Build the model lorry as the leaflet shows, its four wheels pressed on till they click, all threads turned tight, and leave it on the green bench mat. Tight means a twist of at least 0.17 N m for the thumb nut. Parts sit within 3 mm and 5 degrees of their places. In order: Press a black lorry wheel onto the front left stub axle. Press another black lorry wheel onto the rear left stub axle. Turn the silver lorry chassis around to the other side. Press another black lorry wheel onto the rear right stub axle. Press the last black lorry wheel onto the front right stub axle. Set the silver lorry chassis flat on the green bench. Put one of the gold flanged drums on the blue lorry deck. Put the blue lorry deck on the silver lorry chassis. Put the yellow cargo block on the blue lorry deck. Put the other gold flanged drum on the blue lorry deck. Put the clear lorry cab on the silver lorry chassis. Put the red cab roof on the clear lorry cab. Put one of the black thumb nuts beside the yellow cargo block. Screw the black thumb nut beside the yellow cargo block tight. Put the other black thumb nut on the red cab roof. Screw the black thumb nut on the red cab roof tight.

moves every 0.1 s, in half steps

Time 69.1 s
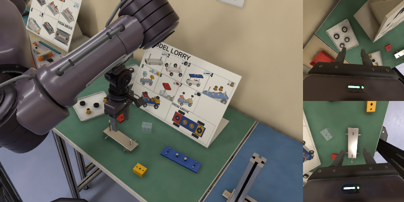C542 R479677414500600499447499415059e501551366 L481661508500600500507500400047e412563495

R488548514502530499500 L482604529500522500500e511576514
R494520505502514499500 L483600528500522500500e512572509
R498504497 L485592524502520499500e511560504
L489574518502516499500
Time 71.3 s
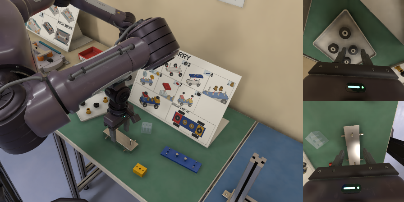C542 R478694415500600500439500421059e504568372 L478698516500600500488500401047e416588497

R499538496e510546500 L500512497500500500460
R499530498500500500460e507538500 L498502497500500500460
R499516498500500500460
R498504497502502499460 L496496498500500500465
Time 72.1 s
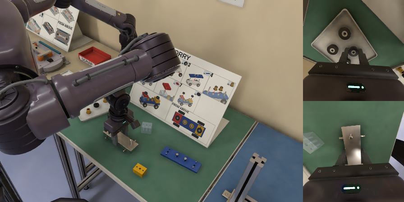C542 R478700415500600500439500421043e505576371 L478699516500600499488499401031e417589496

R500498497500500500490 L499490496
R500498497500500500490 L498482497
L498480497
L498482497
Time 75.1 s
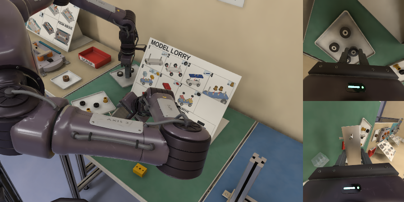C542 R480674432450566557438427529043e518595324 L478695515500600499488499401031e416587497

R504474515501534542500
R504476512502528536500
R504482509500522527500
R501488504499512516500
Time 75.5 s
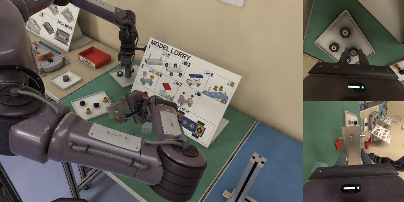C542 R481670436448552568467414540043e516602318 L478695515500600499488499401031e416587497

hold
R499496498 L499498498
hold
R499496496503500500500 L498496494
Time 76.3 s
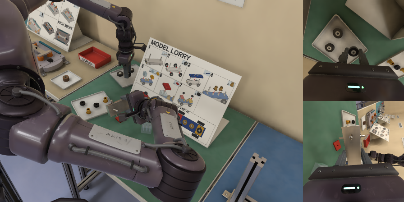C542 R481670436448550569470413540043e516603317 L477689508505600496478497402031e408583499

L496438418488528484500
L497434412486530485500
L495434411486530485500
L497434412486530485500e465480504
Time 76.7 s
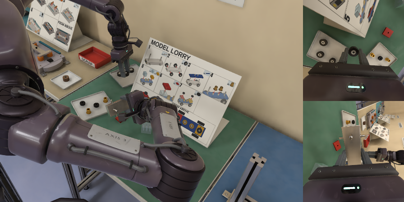C542 R481670436448550569470413540043e516603317 L477675489515598485456493410031e396579501

R500496497 L499436413488530484500e477482500
L503438410488530484500e483488500
L510442407488530481500e492494499
L519450408488530481500e504494499
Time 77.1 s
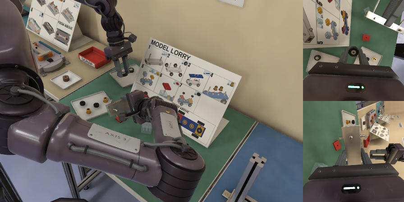C542 R481669436448550569470413540043e516602317 L478661470523593472436493423031e391576501

L527458410490528480500e516496498
L532464416493526480500
L525474434494520485500
L517484452494512489500
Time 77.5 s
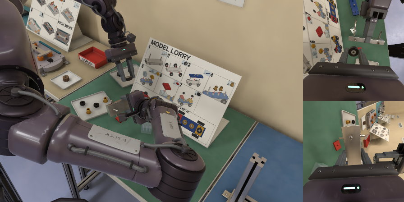C542 R481670436448550569470413540043e516603317 L484654452529588462422498438031e394576501

L509490476
L500496493500502497500
hold
L497498500500500500500
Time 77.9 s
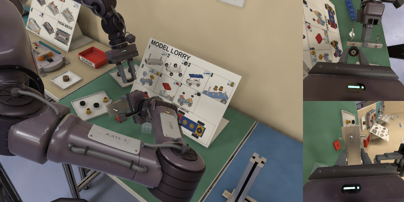C542 R481670436448550569470413540043e516603317 L486653450530587460420500440031e395576501

L499498498
hold
hold
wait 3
L497500500
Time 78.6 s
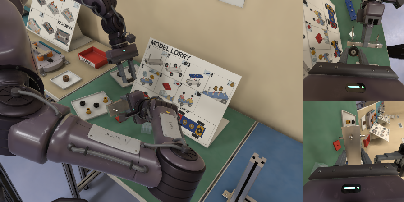C542 R481670436448550569470413540043e516603317 L486653450530587460420500440031e395576501

hold
hold
hold
L503512490
L506524485
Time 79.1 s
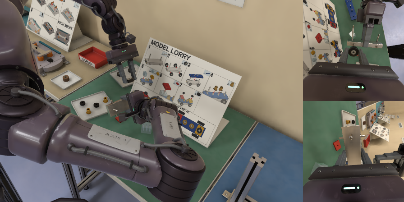C542 R481670436448550569470413540043e516603317 L486654449530587460420500440031e396576501

L508528484
L509526486500498497500
L505520486
L503512490
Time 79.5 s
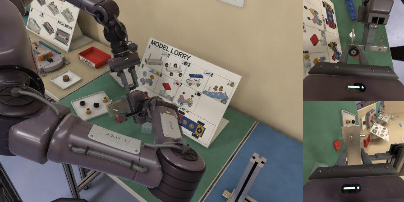C542 R481670436448550569470413540043e516603317 L488660447531586460421500439031e399579501

L502508493
L502510493
L503516490
L506522488e523500498
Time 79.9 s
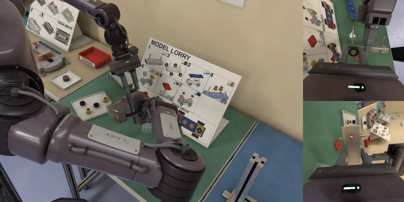C542 R481671435448551568471414542043e516603317 L489662445532586460421501439031e401580501

L506524488e525502496
L505526486
L503522488
L502520489
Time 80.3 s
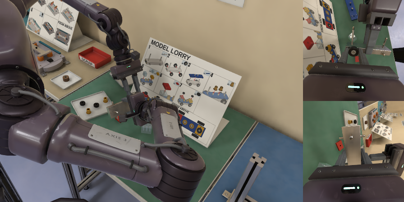C542 R482672435448552568471415543043e516603317 L491666444531586460421501439031e404580500

L501516492
hold
L496502498
L492492503
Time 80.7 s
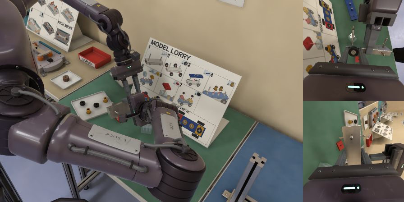C542 R482672435448552568471415543043e516603317 L490666444531586460421500439031e404580500

L489484506
L490482507
L492488503
L496494501
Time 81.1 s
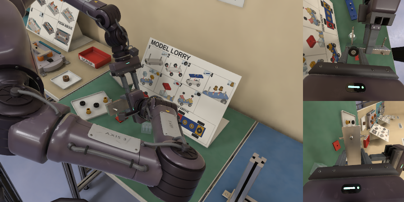C542 R481669436447550569469413539043e516602318 L489663445531586460421501439031e401579501

hold
hold
L497496500500502500510
hold
hold
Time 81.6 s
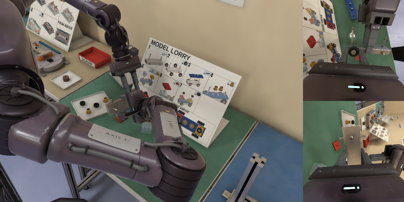C542 R481669436447550569469413539043e516603318 L489663445531586460420501440036e401579501

hold
hold
L497496500500498500500
L492484506
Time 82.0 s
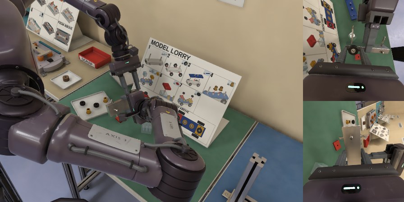C542 R481669436448550569470413540043e516603317 L489662446531586460421501439041e401579501

L488472517
L479480546504494505500
L473500573508488511503
L470522593512482516500e487490500
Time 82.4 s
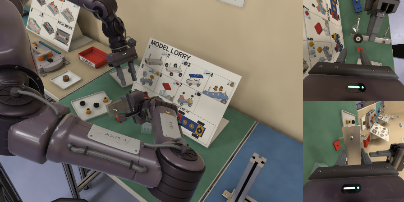C542 R481669436448550569470413540043e516603317 L484660458529590466425499434041e395578501

L471540602513480518504
L471546604513478518500
L469546606514478519506
L468544604514478519500
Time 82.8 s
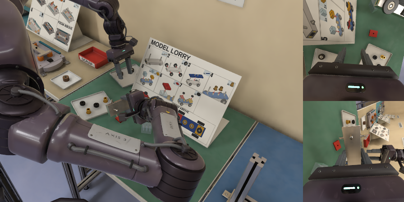C542 R481670436448550569470413540043e516603317 L478671482520596479437496422047e393578502

L468546604513478518500e517500500
L470544603515478516500
L471542604516478518500
L470542600514478519500
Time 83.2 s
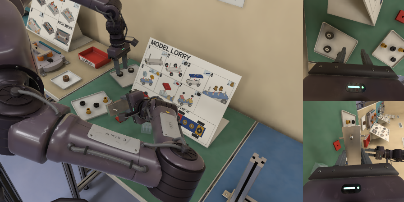C542 R481670436448550569470413540043e516603317 L471681506509599492452497412047e397579501

L473538593515480516500
L477532575512484513500
L481522554507488510500
L489510528505494504500
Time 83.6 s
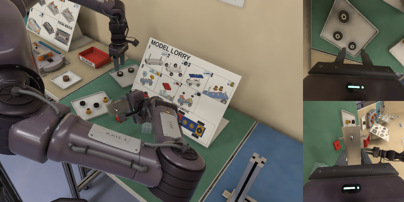C542 R481670436448550569470413540043e516603317 L466688522500600499463499407047e403582501

hold
hold
hold
hold
hold
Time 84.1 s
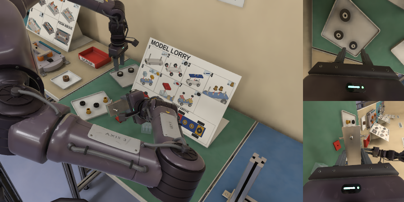C542 R481670436448550569470413540043e516603317 L466688522500600500463500407047e403582501

hold
L500496497
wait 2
L499498496
hold
L498504497
L498516497e522504496
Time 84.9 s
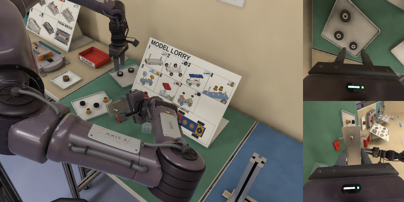C542 R481670436448550569470413540043e516603317 L466688522501600500463500407047e404583500

Re500500507 L500528497501500502500e526510495
L500538497e529518496
L498538497e522524496
L500526497
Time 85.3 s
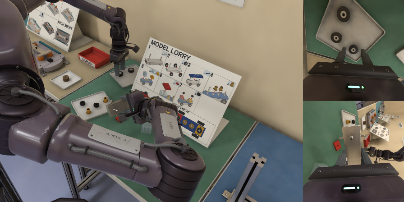C542 R481670436448550569470413540043e516603317 L467696522500600500463500407047e407585500

R498498497500500500500 L498518497500500500460
R498498497 L498506497500500500460
L498500497500500500460
hold
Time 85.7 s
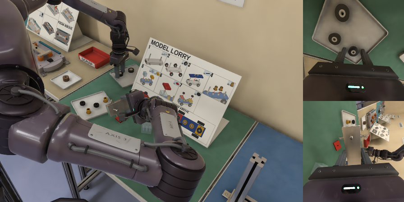C542 R481670436448550569470413540043e516603317 L466699522499600500462499407042e409587499

L500496497500500500460
L499496498502500499469
hold
hold
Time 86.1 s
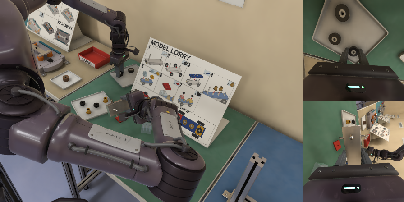C542 R481670436448550569470413540043e516603317 L466699522500600500462500407030e408587499

hold
hold
hold
L499482496
L500464493
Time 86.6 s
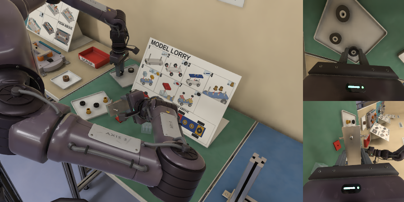C542 R481670436448550569470413540043e516603317 L467697522500600500463500407030e408586500

L498448474498504497500
L498440451494508495500
L497446427491512492500
L499454408490516487500
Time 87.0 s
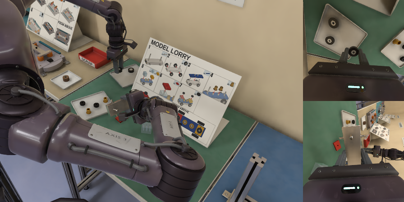C542 R481670436448550569470413540043e516603317 L467685510505600495456498410030e399581501

L498458401489516486500
L500458400488516487500e466490501
L499458403489518488500e473488500
L499458403490518487500e474494499
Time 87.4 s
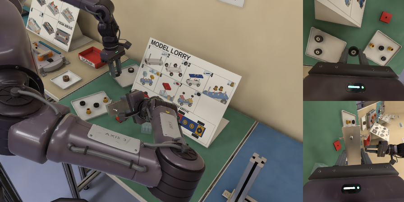C542 R481670436448550569470413540043e516603317 L467676489515598486444497417030e389579502

L498458401488516487500e473494500
L498456401488516487500
L498456401489518486500
L498458401489518486500
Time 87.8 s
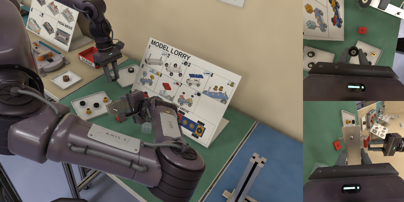C542 R481670436448550569470413540043e516603318 L467667467523594476433497425030e382579501

L500456400488516487500
L498456401489516488500
L498458404490518487500
L499460408490516487500
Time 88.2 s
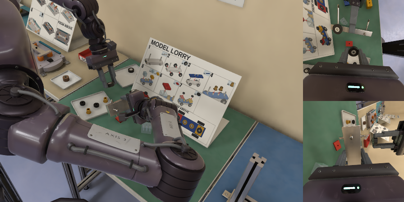C542 R481670436448550569470413540043e516603318 L467657446528590466424499435030e382578501

L498466421492514489500e511490502
L496474438491510492500e512490499
L498484467495506496500
L499494488
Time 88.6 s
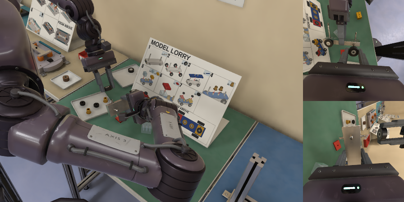C542 R481670436448550569470413540043e516603317 L467653435530587460420500440030e383577501

hold
hold
hold
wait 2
L496500498
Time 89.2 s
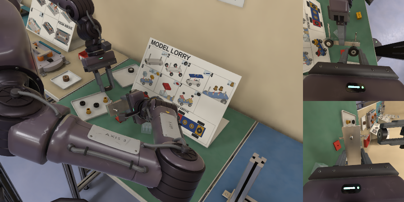C542 R481670436448550569470413540043e516603317 L467653435530587460420499440030e383577501

hold
hold
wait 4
L504510492
L508524487499500498500
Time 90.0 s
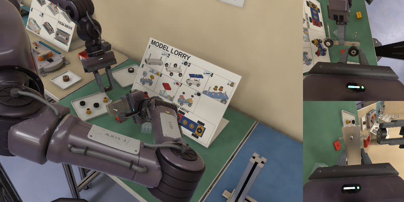C542 R481670436448550569470413540043e516603317 L467654435530587460420499440030e384577501

L508530484
L508526484
L506518488
R498496497 L504512492
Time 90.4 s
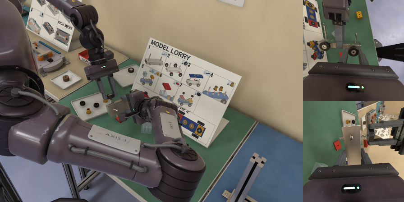C542 R481670436448550569470413540043e516603317 L469660432530586459420499440030e389579502

L502510493
L501510492
L503514490
L506520488
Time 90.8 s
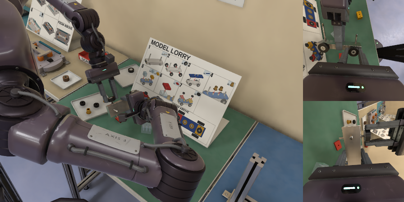C542 R481670436448551569469414540043e516603317 L470662431530586459420500440030e391580502

L506522488
L506520488
L506520488
L504520489
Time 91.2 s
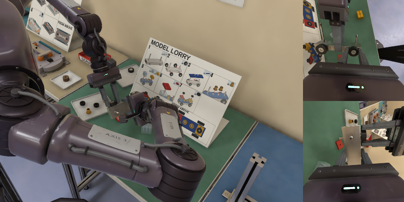C542 R482672435449552568467415541043e516603317 L471666429530586459420500440030e395581502

L503518490
L500512493
L496502498
L495490504
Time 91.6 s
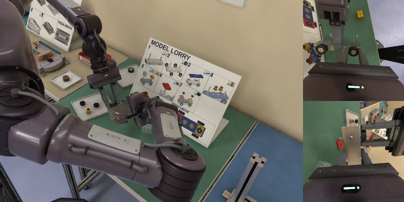C542 R482672435449552568467415541043e516603317 L471666429531586460420500440030e395581502

L492484506
L492482506
L495488504
hold
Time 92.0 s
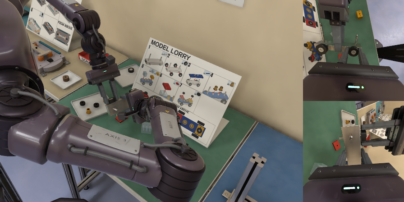C542 R481669436448550569470413540043e516603317 L470663431530586459420499440030e392580502

hold
L498494501499500498511
hold
hold
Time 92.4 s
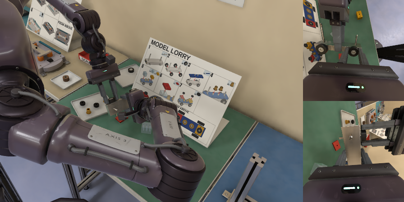C542 R481669436448550569470413540043e516603317 L470663431530586459420499440030e392580502

L497496500
hold
L497494500
L494484505
